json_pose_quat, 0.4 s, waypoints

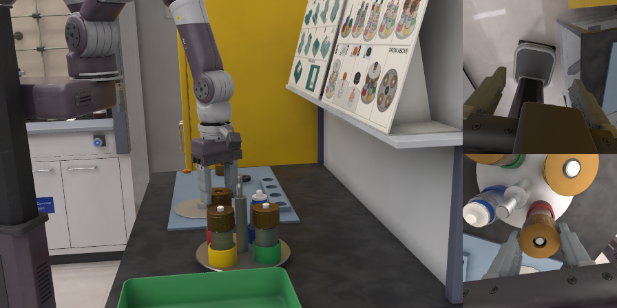R -103 -556 126, 0 0 -100, -79 62 0, 52. L 412 4 232, 0 0 -100, 0 -100 0, 94. Base. Camera -1024 -873 442, 93 29 -23, 29 -96 -4
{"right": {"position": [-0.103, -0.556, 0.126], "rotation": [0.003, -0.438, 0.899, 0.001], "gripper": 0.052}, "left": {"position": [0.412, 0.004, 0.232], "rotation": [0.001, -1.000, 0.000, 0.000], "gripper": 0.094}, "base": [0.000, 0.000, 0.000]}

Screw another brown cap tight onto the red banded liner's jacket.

{"right": {"position": [-0.103, -0.555, 0.124], "rotation": [0.001, -0.437, 0.899, 0.000], "gripper": 0.042}}
